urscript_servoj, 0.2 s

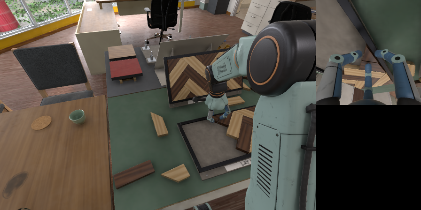R joints 19 22 101 -13 49 50, 420 -207 38, -10 -21 -97, 51 -85 13, 36, tips 0 -26 146, 22 13 147, -23 13 147. Torso joints 171. Base. Camera 57 188 601, 66 -19 -72, -27 -96 0
servoj([0.3256, 0.3776, 1.7711, -0.2255, 0.8567, 0.8721])
rq_move(190)
set_thumb([0.000, -0.026, 0.146])
set_index([0.022, 0.013, 0.147])
set_middle([-0.023, 0.013, 0.147])
set_torso([0.171])
set_base([0.000, 0.000, 0.0000])

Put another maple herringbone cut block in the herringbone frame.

servoj([0.3258, 0.3742, 1.7700, -0.2246, 0.8610, 0.8705])
rq_move(189)
set_thumb([0.000, -0.025, 0.147])
set_index([0.023, 0.014, 0.147])
